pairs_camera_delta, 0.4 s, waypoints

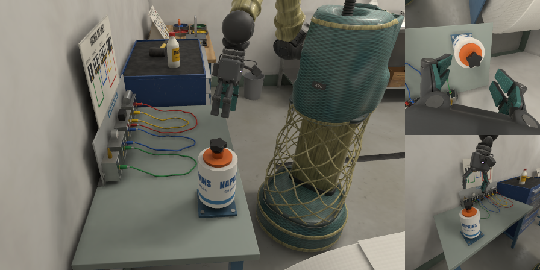R 64 -74 863, -14 94 31, -29 26 -92, 90. Base. Camera 1577, 0 -83 -56

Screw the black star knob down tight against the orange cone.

position x=+13 y=-28 z=+10 rotation rx=-10.7 ry=-3.1 rz=+4.7 | base forward=+1 left=+0 turn_left=+0.0
